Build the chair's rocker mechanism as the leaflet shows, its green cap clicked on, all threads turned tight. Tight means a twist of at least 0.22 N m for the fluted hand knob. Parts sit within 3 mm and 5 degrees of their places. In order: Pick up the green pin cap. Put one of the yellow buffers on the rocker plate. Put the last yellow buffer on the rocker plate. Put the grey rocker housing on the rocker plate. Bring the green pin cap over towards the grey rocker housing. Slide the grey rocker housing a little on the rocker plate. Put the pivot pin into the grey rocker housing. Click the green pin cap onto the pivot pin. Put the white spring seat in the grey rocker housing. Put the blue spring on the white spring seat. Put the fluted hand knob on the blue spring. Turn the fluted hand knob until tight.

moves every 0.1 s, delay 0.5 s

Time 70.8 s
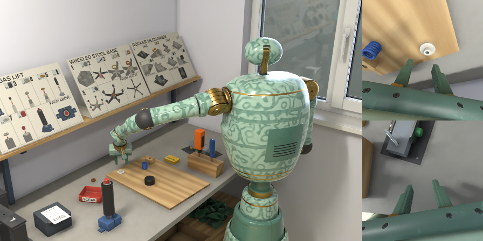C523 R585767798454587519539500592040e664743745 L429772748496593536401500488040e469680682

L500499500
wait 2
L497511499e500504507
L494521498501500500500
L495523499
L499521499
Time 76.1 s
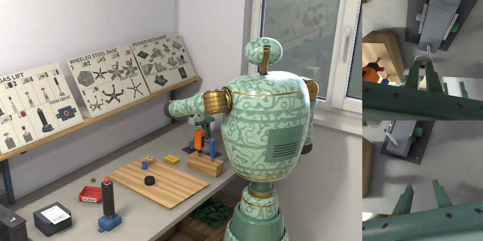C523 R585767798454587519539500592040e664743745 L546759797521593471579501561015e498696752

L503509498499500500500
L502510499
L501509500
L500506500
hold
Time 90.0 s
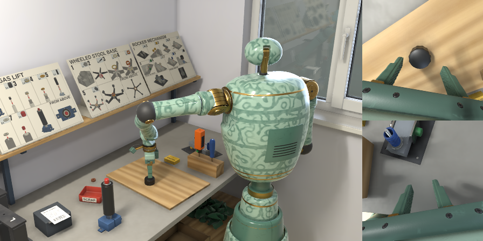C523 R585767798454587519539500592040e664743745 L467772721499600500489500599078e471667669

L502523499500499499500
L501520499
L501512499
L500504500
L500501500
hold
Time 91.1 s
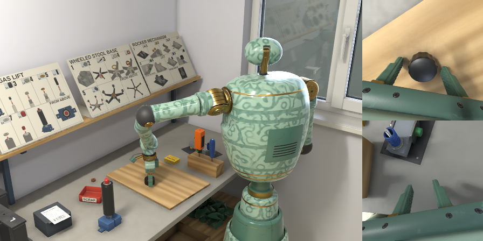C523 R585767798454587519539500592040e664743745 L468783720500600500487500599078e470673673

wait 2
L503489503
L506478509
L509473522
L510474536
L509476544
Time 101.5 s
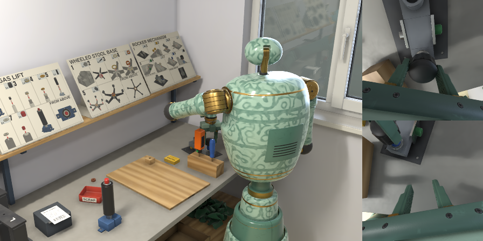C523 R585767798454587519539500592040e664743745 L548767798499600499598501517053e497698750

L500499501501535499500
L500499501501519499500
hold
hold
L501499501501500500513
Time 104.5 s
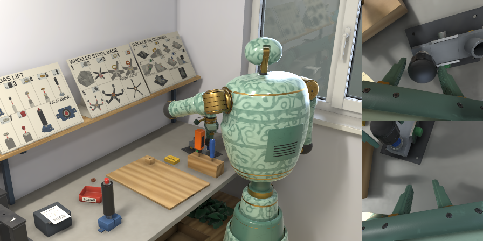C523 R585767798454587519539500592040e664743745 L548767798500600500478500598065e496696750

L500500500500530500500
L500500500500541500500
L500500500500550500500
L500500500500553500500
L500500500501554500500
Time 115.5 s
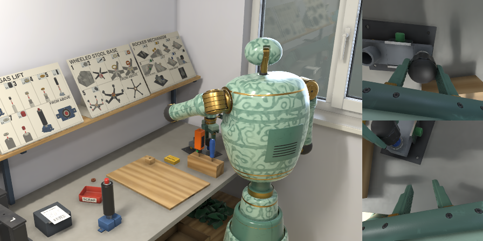C523 R585767798454587519539500592040e664743745 L548768798499600500548500412053e497700749

hold
L500500499500492500500
L500500499500478500500
L500500500500464499500
L500499500500454499500
L500499500499448500500
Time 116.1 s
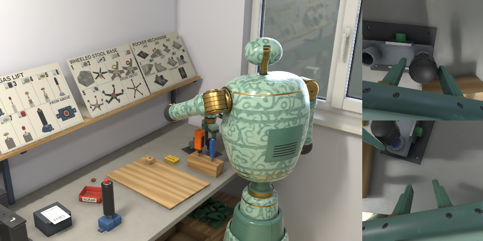C523 R585767798454587519539500592040e664743745 L548767799499600500549501413066e497700749

L500500499499447500500e501501500
L500500499500446500500
L500500500500446500500
L500499500500447500500
L501499500500446500500
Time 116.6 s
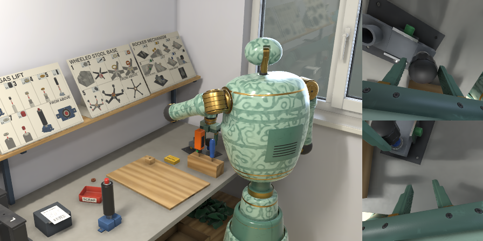C523 R585767798454587519539500592040e664743745 L548767799500600500589500455066e497699749

L501500499499447500500
L500500499499447499500
L500499500500446500500
L500499500500446500500
L501500500500452499500
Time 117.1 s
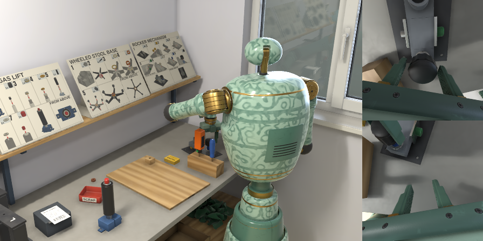C523 R585767798454587519539500592040e664743745 L548768799499600500590500544066e497699749

L500500500499461500500
L500499499499473500474
L500499499500488500500
hold
L500500500500500500500
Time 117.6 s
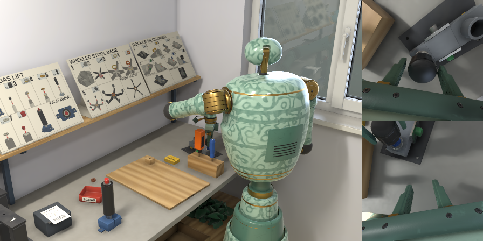C523 R585767798454587519539500592040e664743745 L548767799500600500500500600066e496697750

L500500500500508500500
L500500500500522500500
L500500500501536500500
L500500500501547500500
L500500500501552500500
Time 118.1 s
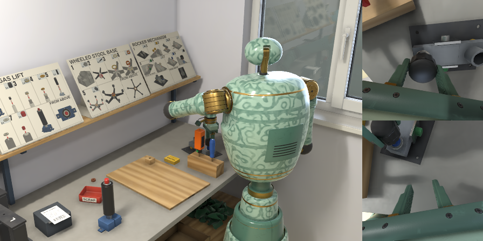C523 R585767798454587519539500592040e664743745 L548767798500600499468501595052e496697750

L500500500501554500500
L500500500501553500500
L500500500501554500500
L500500500501554500500
L500500500502553500500
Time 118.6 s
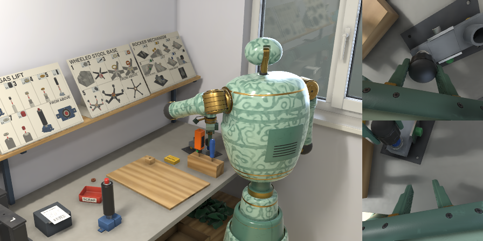C523 R585767798454587519539500592040e664743745 L548767798500600499527501596052e497698750

L500500501501554500500
L500500501501554500500
L500500501501554500500
L500500501501554500500
L500500500501548500500
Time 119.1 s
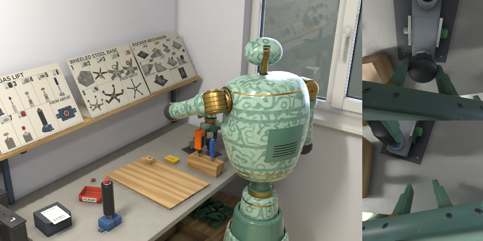C523 R585767798454587519539500592040e664743745 L548768798499600499593501537052e497699750

L500500500501540500500
L500500500501527500500
L500500500501512500500
hold
hold
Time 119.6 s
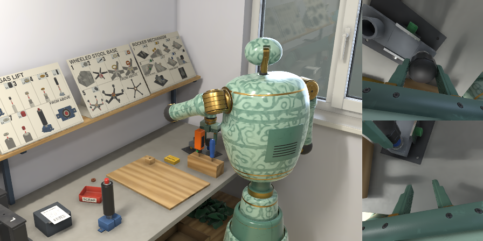C523 R585767798454587519539500592040e664743745 L548768798499600500580500440052e497700749

L501500500501500500514
hold
L500500500
hold
L500499500500497500500
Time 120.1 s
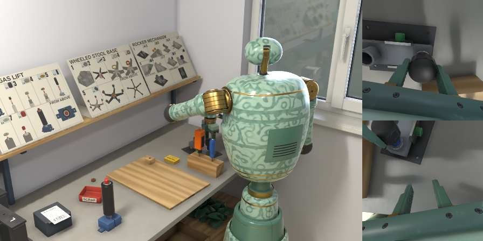C523 R585767798454587519539500592040e664743745 L548768798500600500549500413052e497700749

L500499500500485500500
L500500500500471500500
L500500500500459500500
L501499500499450500500
L501499499499446499500
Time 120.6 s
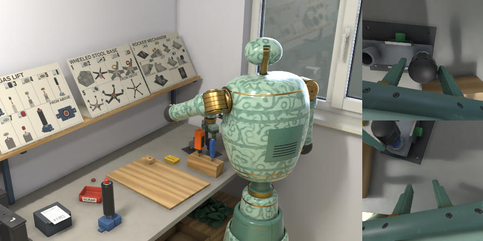C523 R585767798454587519539500592040e664743745 L548768798500600501549501413066e497700748

L500500499500447500500
L500500500500447500500
L500499500500446500500
L500499500500446500500
L500500500500446500500
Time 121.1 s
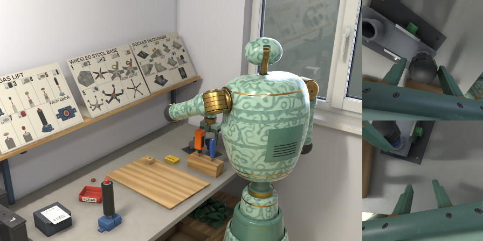C523 R585767798454587519539500592040e664743745 L548768799499600500594500465066e497699749

L500500499499447499500
L500499499499447499500
L500499500500447500500
L501500500500448500500
L501500500499455500500
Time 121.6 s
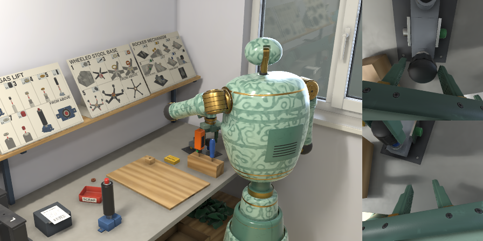C523 R585767798454587519539500592040e664743745 L548768799499600500579501562066e497698750

L500500500499466500474
L500499500500481500500
L500499499
L500500499500499500500
hold
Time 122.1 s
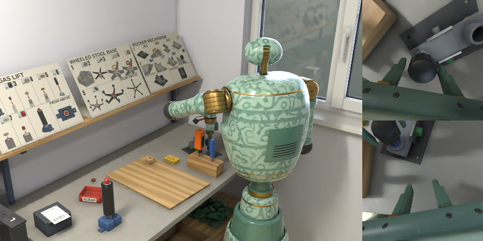C523 R585767798454587519539500592040e664743745 L548768798500600500500500600066e496697750

hold
hold
hold
L500499500500503500500
L500499500500515500500
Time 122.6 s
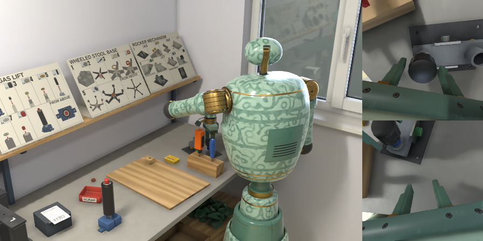C523 R585767798454587519539500592040e664743745 L548768798500600500467500595066e496696750

L500499500500529500500
L500499500500541500500
L500499500500550500500
L500499500501553500500
L500499500501553500500
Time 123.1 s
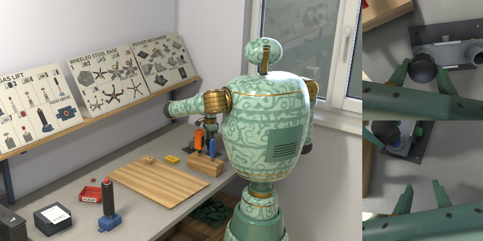C523 R585767798454587519539500592040e664743745 L548768798500600499472500596053e496696750

L500499500501553500500
L500499500501553500500
L500499500501553500500
L500499500501554500500
L500499500501554500500
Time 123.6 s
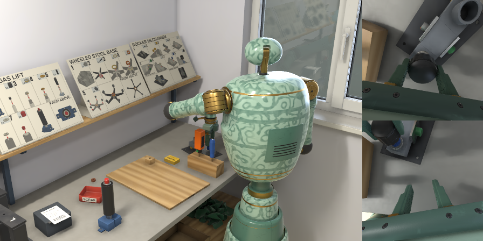C523 R585767798454587519539500592040e664743745 L548768798500600499563501577053e497698750

L500499500502554500500
L500499500502554500500
L500499500501552500500
L500499500501544500500
L500499500501534500500
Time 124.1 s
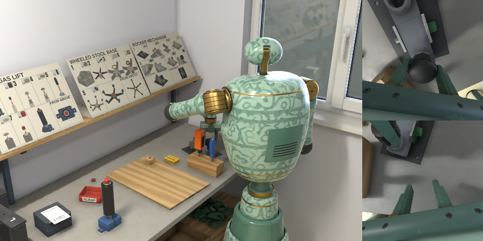C523 R585767798454587519539500592040e664743745 L548768798499600499600501497053e497699750

L500499500501519500500
L500499500501506500500
hold
hold
L500499500501500500513
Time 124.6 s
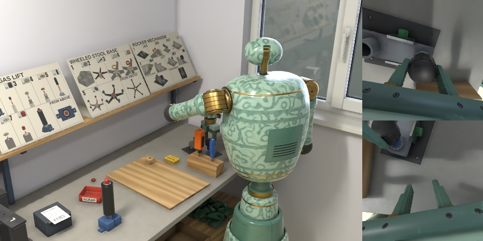C523 R585767798454587519539500592040e664743745 L548768798500600500553500415053e497700749

hold
hold
hold
L500500500500492500500
L500500500500478500500
L500500499500464500500
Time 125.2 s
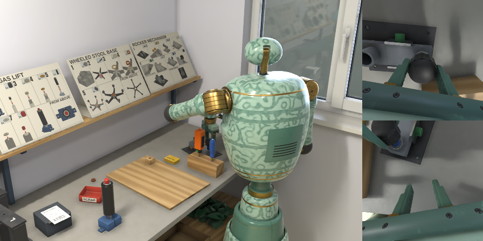C523 R585767798454587519539500592040e664743745 L548768798500600500549500413053e497700749

L500500499499454500500
L500499500499449500500
L501499500500446500500
L501499500500446500500
L500500499500446500500e500501499
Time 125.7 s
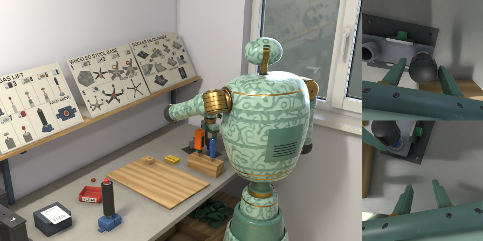C523 R585767798454587519539500592040e664743745 L548768799500600501567501426066e497700749

L500500499500446500500
L500500499500446499500
L500499500500446499500
L500500500499447500500
L500500500499447500500
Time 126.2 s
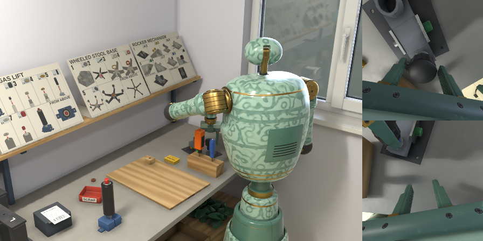C523 R585767798454587519539500592040e664743745 L548768799499600500599501515066e497699749

L500499500499446500500
L500499500500452500500
L501499500500460500500
L500500499500473500474
L500500499500488500500
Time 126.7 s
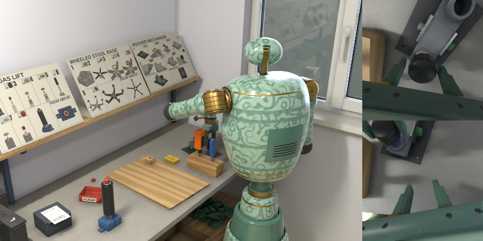C523 R585767798454587519539500592040e664743745 L548768798500600499538501592066e497698750

hold
hold
L500500500500509500500
L500500500500523500500
L500500500500536500500
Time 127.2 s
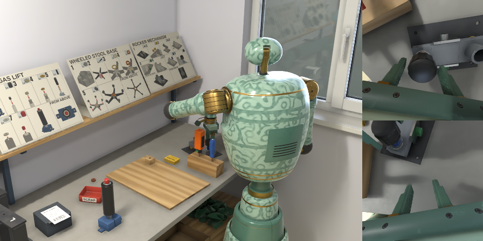C523 R585767798454587519539500592040e664743745 L548768799500600500470500595058e496697750

L500500500500546500500
L500500500500552500500
L500500500500553500500
L500500500501553500500
L500500500501554500500
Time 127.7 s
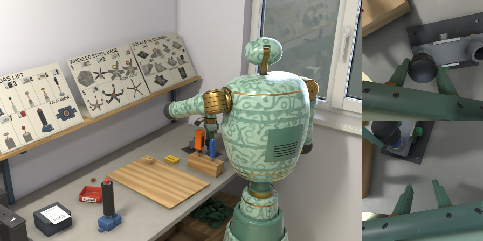C523 R585767798454587519539500592040e664743745 L548768798500600500490500600052e497697750

L500500500501554500500
L500500500501554500500
L500500500501553500500
L500500500501553500500
L500500500501554500500
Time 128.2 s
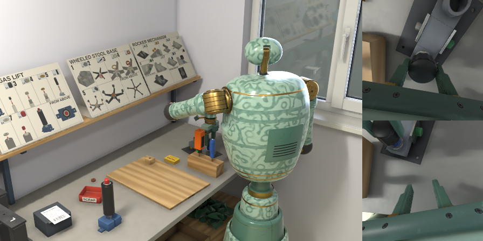C523 R585767798454587519539500592040e664743745 L548768798500600499577501564052e497699750

L500500500501553500500
L500500500501549500500
L500500500501540500500
L500500500501526500500
L500500500501511500500
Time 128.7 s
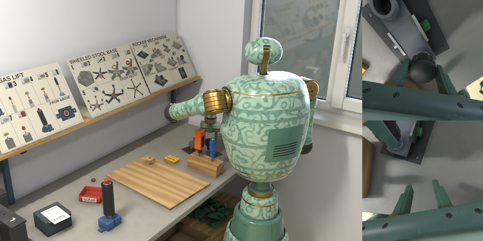C523 R585767798454587519539500592040e664743745 L548768798499600499597501477052e497700749

hold
hold
L500500500500500500514
hold
hold
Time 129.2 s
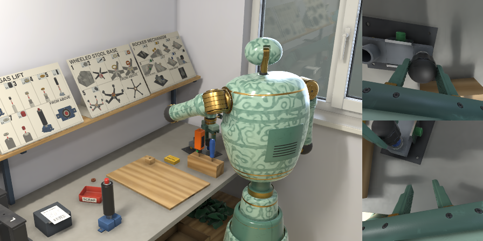C523 R585767798454587519539500592040e664743745 L548768798500600500549500413052e497701748

hold
L500499500501498500500
L500499500500486500500
L500499500500471500500
L501500500500458500500
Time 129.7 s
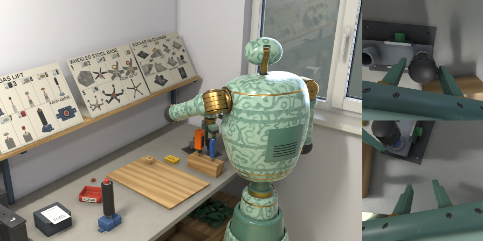C523 R585767798454587519539500592040e664743745 L548768799500600500549500413066e497701748

L500500499500450500500
L500499499499447500500
L500499500499446500500
L501500500500447500500
L500500500500447500500
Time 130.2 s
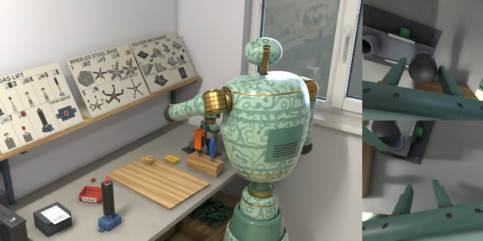C523 R585767798454587519539500592040e664743745 L548768799500600500579501439066e497700749

L500499499500446499500
L500499499500446500500
L500500500499447500500
L501500500499446499500
L500499500500447500500
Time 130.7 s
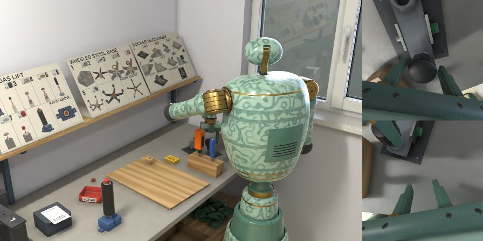C523 R585767798454587519539500592040e664743745 L548768799499600500597501525066e497699749

L500499500500449500500
L500500500500456500500
L500500499499466500474
L500500499499481500500
hold
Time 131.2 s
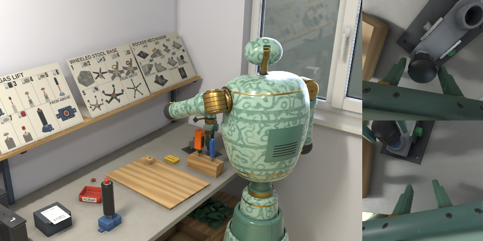C523 R585767798454587519539500592040e664743745 L548768798500600500519500598066e497697750

L500500500500499500500
L500500500500503500500
L500500500500515500500
L500500500500529500500
L500500500500542500500
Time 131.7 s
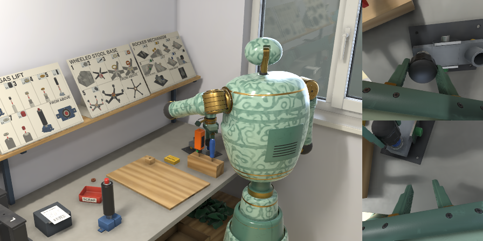C523 R585767798454587519539500592040e664743745 L548768798500600499467501595053e496697750

L500500500501550500500
L500500500501553500500
L500500500501554500500
L500500500501554500500
L500500500501553500500
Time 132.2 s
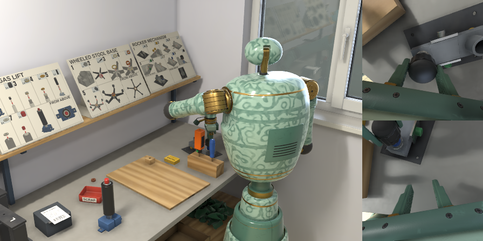C523 R585767798454587519539500592040e664743745 L548768798500600499498501600053e497697750

L500500500501553500500
L500500500501554500500
L500500500501554500500
L500500500501553500500
L500500500501553500500
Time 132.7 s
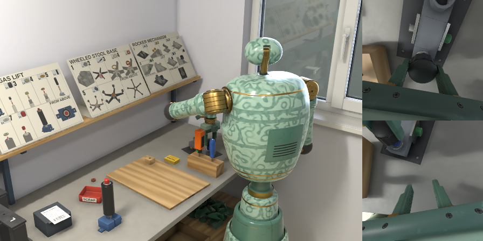C523 R585767798454587519539500592040e664743745 L548768798499600499583501555053e497698750

L500500500501552500500
L500500500501544500500
L500500500501535500500
L500500500501519499500
hold
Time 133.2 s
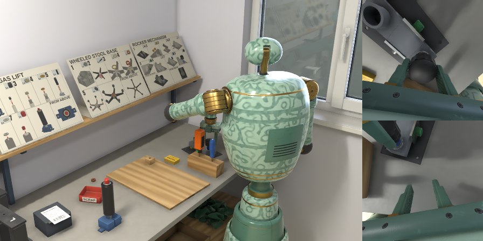C523 R585767798454587519539500592040e664743745 L548768798499600499590501457053e497699749

hold
L500500500501500500500
hold
L500500500501500500513
hold
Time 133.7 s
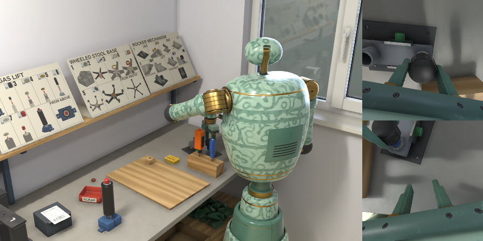C523 R585767798454587519539500592040e664743745 L548768798500600500549500413053e497700749

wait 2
L500499500500498500500
L500499500500485500500
L500499500500470500500
L501500500500459500500
L501500499500451500500
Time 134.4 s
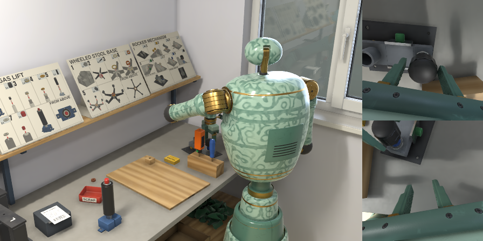C523 R585767798454587519539500592040e664743745 L548768798500600500549500413066e497700748

L500499499500447500500
L500499500499446499500
L500500500499446499500
L500500500500447500500
L500499500500446500500
